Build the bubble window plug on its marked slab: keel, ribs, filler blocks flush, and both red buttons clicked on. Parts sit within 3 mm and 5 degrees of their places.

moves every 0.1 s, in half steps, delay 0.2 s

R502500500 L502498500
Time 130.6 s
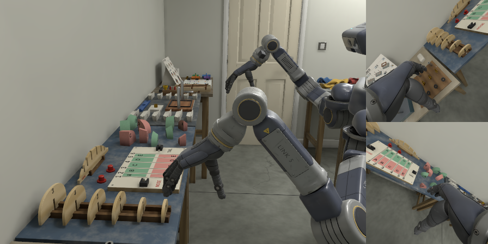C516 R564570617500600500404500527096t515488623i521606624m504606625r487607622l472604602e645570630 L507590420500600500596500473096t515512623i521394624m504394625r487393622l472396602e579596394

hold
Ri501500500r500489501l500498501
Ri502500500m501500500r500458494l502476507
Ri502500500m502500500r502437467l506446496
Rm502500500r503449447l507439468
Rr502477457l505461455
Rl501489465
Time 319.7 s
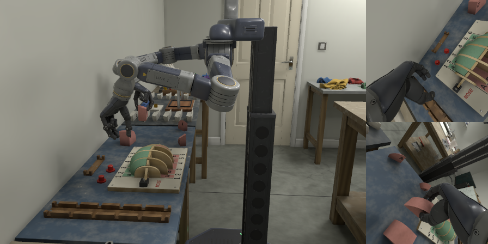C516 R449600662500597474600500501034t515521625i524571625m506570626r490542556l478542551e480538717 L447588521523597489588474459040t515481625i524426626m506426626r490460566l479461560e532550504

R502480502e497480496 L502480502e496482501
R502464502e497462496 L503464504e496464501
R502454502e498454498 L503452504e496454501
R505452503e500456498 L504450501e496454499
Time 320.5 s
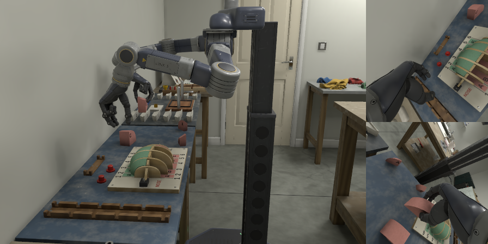C516 R449587662500597474600500501034t515521625i524571625m506570626r490542556l478542551e480524717 L447575521523597489588474459040t515481625i524426626m506426626r490460566l479461560e531537504

hold
hold
R502496502
hold
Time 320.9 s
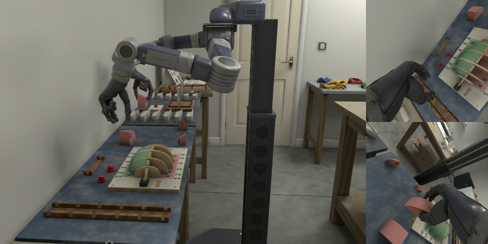C516 R449586662500597474600500501034t515521625i524571625m506570626r490542556l478542551e480523717 L447574521523597489588474459040t515481625i524426626m506426626r490460566l479461560e532536504

R507500491500504500500
R514502475500512500500
R524508448500524500500
R536514419500538500500e504524499
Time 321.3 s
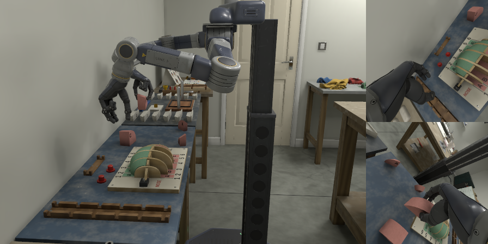C516 R449586660500597475600500498034t515521625i524571625m506570626r490542556l478542551e480524717 L447574521523597489588474459040t515481625i524426626m506426626r490460566l479461560e532536504

R545518398498546500500e504526497
R549520389498550500500e501524492
R551520385498552500500e498526484
R549520385498552500500e492518477
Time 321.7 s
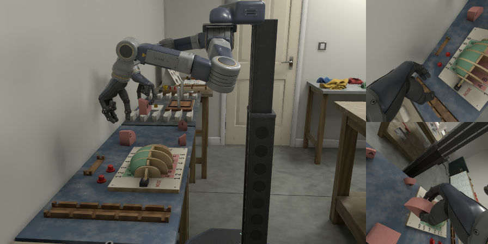C516 R458590638491597476594500465034t515521625i524571625m506570626r490542556l478542551e480529716 L447574521523597489588474459040t515481625i524426626m506426626r490460566l479461560e532536504

R549520385498552500500
R549520385498552500500
R550522383498552500500e477498443
R548522383498552502500e470482424
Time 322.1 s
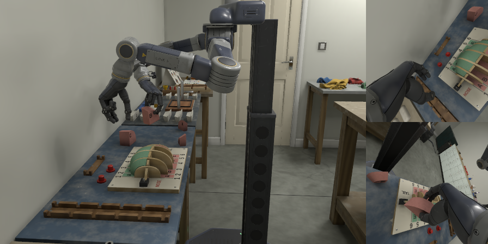C516 R467595612483597482573500432034t515521625i524571625m506570626r490542556l478542551e478533709 L447574521523597489588474459040t515481625i524426626m506426626r490460566l479461560e531536504

R545520390498550502500e470472410
R545518398498546500500e475472405
R543516400498544500500e491512402
R543516398498544502500e509556403
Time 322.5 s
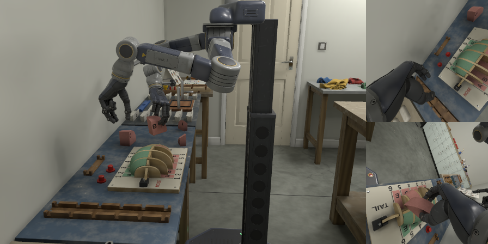C516 R475599591478597489547501412034t515521625i524571625m506570626r490542556l478542551e472527690 L447574521523597489588474459040t515481625i524426626m506426626r490460566l479461560e531536504

R542518396498548502500t499512497i499494498m501494498e522566393
R540520394498548502500e530554384
R539518399498546502500e538538383
R531512424498536502500
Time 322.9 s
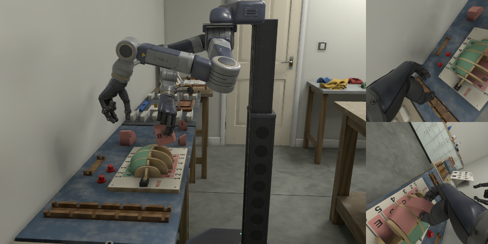C516 R485604566475597497511500401034t514521624i524570625m507570626r490542556l478542551e475539667 L447574521523597489588474459040t515481625i524426626m506426626r490460566l479461560e531536504

R519506454499522504500t501512498i499495499
R507502481498510502500
R501500496498504502500
hold
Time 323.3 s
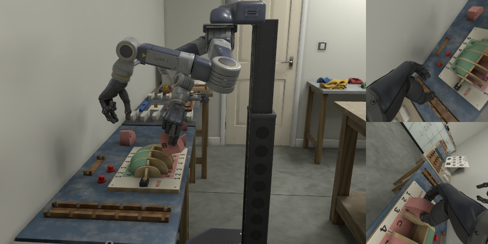C516 R490606554475597502492500400034t514521624i524570625m507570625r490542556l478542551e481542653 L447574521523597489588474459040t515481625i524426626m506426626r490460566l479461560e531536504

hold
R504498499t502512498
R504498499
hold
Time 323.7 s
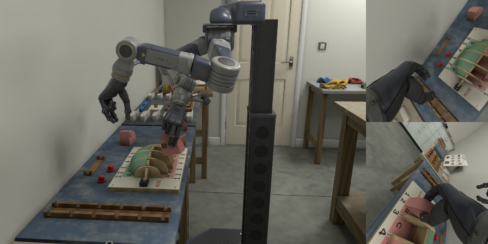C516 R490606554474597502492499400034t514521624i524570625m507570625r490542556l478542551e481543653 L447574521523597489588474459040t515481625i524426626m506426626r490460566l479461560e531536504

R500498502500500502500
R500500502501500504500
R502500502501500508500
R504502501502502510500
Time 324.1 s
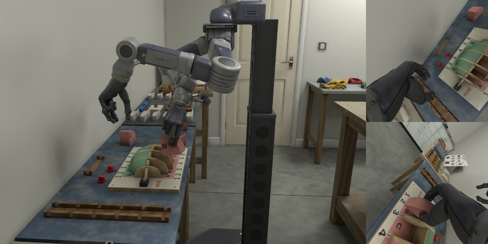C516 R489606553473596502492499400034t515521624i524570625m507570625r490542556l478542551e482543652 L447574521523597489588474459040t515481625i524426626m506426626r490460566l479461560e531536504

R506502501500502512500
R506502501500500514500
R504502501502500514500
R502502502502500512500
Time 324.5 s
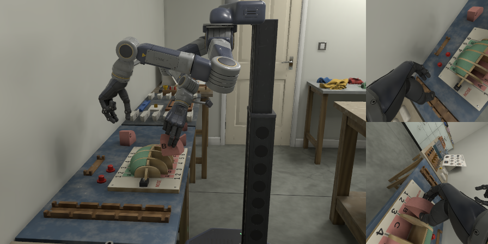C516 R490607553464593503491499400034t515521624i524570625m507570625r490542556l478542551e483543650 L447574521523597489588474459040t515481625i524426626m506426626r490460566l479461560e531536504

R502504502500500510500
R503510504499500508500
R503520506
R503528506
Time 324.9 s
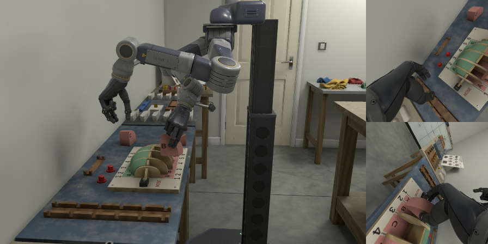C516 R489608553458591503491499400034t515521624i524570625m507570625r490542556l478542551e484544649 L447574521523597489588474459040t515481625i524426626m506426626r490460566l479461560e531536504

R503534504e509510493
R502536502
R502538502500500500500
R502540502
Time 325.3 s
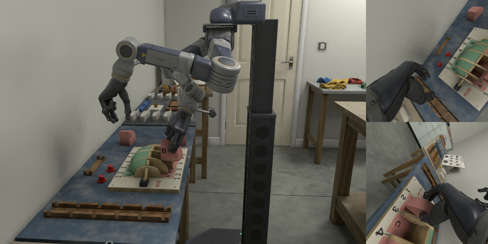C516 R489616553457590503491499400034t515521624i524570625m507570625r490542556l478542551e486547648 L447574521523597489588474459040t515481625i524426626m506426626r490460566l479461560e531535504

R502538502
R502534502
R504524501
R502514502
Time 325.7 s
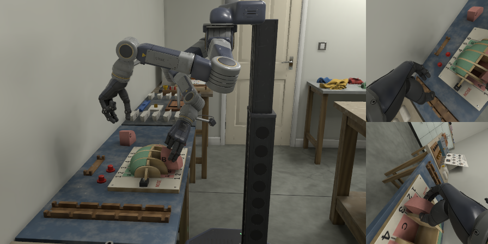C516 R489625553457590504491500400034t515521624i524570625m507570625r490542556l478542551e489551648 L447574521523597489588474459040t515481625i524426626m506426626r490460566l479461560e531535504

R502506502
hold
hold
R500502502t501509498i499496499m500496499
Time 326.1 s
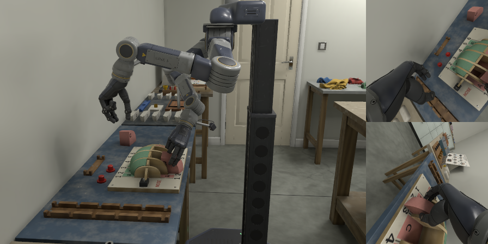C516 R490626553457590503491499400034t515521624i523570625m507570625r490542556l478542551e490552647 L447574521523597489588474459040t515481625i524426626m506426626r490460566l479461560e531535504

Rt501503500i500499500m500499500
Rt500499500i500501500m500501500
Rt500498500i500503500m500502500
Rt500497500i500504500m500504500
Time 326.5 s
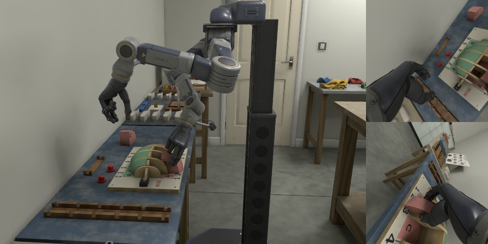C516 R490626553457590503491499400036t515520624i523570625m507570625r490542556l478542551e490552647 L447574521523597489588474459040t515481625i524426626m506426626r490460566l479461560e531536504

R503496504t500496500i500504500m500505500
R511488502500506498500t500492500i500507501m500508500r500500503l501498502
R520482501501512496500t500495500r500499504l501497503
R536478500501520496500r500500505l500499504e512494474
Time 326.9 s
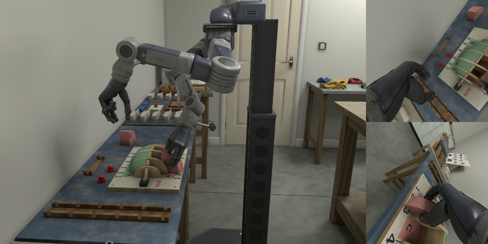C516 R490626554457590504490500400044t515516624i523575625m507575625r490542556l478542551e490552647 L447574521523597489588474459040t515481625i524426626m506426626r490460566l479461560e531536504

R547478503502528498500r500500504l500499503e521498466
R554504508501528504500i501501500m499501500r500500504e535512464
R553534516504524510500t500501500r500500502l500500502e549522462
R549546518504522514500r500500502l500500502e555524463
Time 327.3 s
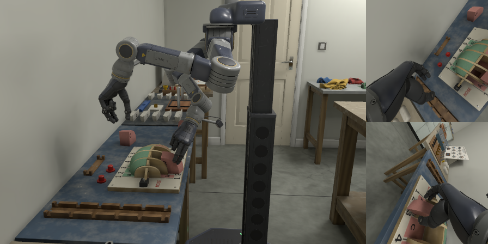C516 R498622554461591511473501404053t515512624i523580626m507580625r490542562l478539555e494553641 L447574521523597489588474459040t515481625i524426626m506426626r490460566l479461560e531536504

R541544518504518514500
R524530512502512510500l501500502
R505514507501506504500r500499501
R485504506l501500502
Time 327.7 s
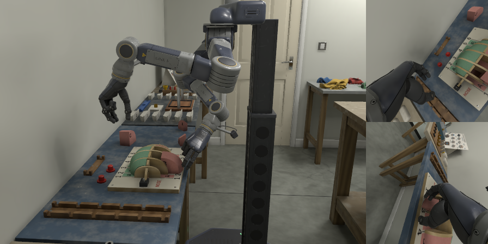C516 R507632557455587520459500409053t515513624i524580626m506581625r490542564l478539558e504557635 L447574521523597489588474459040t515481625i524426626m506426626r490460566l479461560e531535504

R470500505r500499501l500500501
R464500504r500499501
R464500504
R464498504
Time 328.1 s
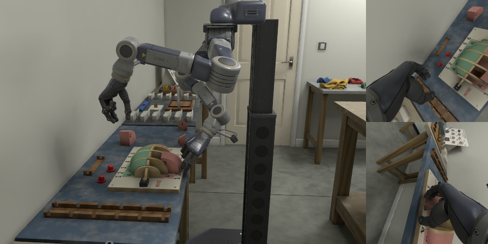C516 R503633558455587521458500409053t515513624i524580626m506581625r490541565l479539559e503557637 L447574521523597489588474459040t515481625i524426626m506426626r490460566l479461560e531535504

R466498503
R476498504e490492502
R486498502
R494498501
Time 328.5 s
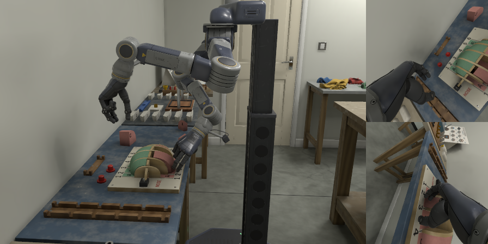C516 R495633559455587521458500409053t515513624i524580626m506581625r490540566l479539559e500557639 L447574521523597489588474459040t515481625i524426626m506426626r490460566l479461560e531535504

hold
hold
R511496502
R516490501
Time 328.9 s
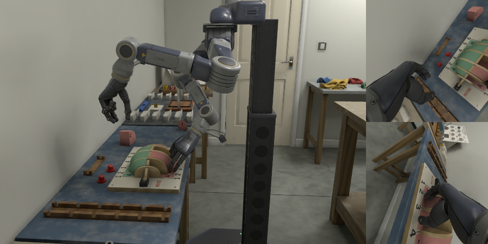C516 R494633559455587521458500409053t515513624i524580626m506581625r490540566l479539559e499556639 L447574521523597489588474459040t515481625i524426626m506426626r490460566l479461560e531535504

R518474501
R516454499
R510434500
R504422501e476470500
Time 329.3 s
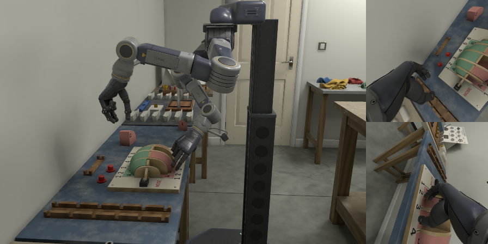C516 R497627558455587521458500409053t515513624i524580626m506581625r490540566l479539559e498555639 L447574521523597489588474459040t515481625i524426626m506426626r490460566l479461560e531535504

R500420502e475466498
R502428502e481470497
R502446502
R502466502
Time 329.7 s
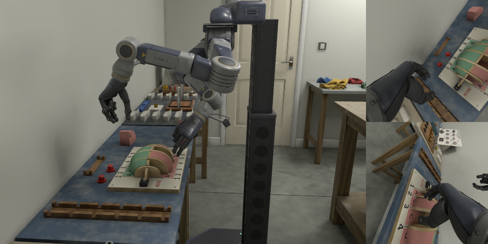C516 R497613558455587521458500409053t515513624i524580626m506581625r490540566l479539559e493549639 L447574521523597489588474459040t515481625i524426626m506426626r490460566l479461560e531535504

R502484502
hold
hold
hold
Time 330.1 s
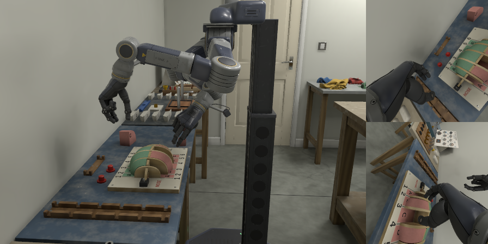C516 R497607558455587521458500409053t515513624i524580626m506581625r490540566l479539559e492547639 L447574521523597489588474459040t515481625i524426626m506426626r490460566l479461560e531535504

B496500500
B484500500
B468500501
B455500502
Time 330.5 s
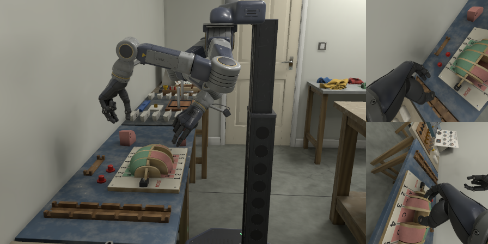C516 R498607558455587521458500409053t515513624i524580626m506581625r490540566l479539559e495547639 L448574521524597489587474459040t515481625i524426626m506426626r490460566l479461560e534535504

B448500502
B448500502
B456500501
B470500501
